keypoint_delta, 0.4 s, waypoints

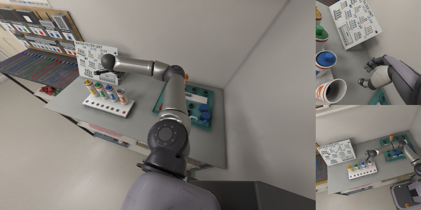R -233 447 526, 2 100 2, -10 -2 100, 27, tips 13 19 104, 20 59 105, 6 59 105, -8 34 55. Base. Head -71 54. Camera 674, 0 82 58, 100 0 0

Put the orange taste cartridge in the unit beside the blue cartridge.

R659503546487500502513501491t500501500i500499500m500500500 E501500
